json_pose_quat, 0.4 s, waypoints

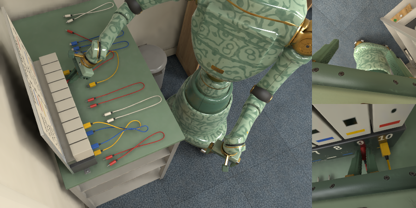R 493 -557 888, 58 -42 -70, -58 -81 1, 12. L 431 197 789, 0 0 -100, 0 -100 0, 110. Base. Camera 934 40 2041, -42 -16 -89, -49 87 8
{"right": {"position": [0.493, -0.557, 0.888], "rotation": [0.122, 0.878, -0.281, 0.367], "gripper": 0.012}, "left": {"position": [0.431, 0.197, 0.789], "rotation": [0.000, -1.000, 0.000, 0.001], "gripper": 0.110}, "base": [0.000, 0.000, 0.000]}

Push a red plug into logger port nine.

{"right": {"position": [0.492, -0.555, 0.889], "rotation": [0.120, 0.880, -0.276, 0.368], "gripper": 0.027}, "left": {"position": [0.431, 0.198, 0.789]}}
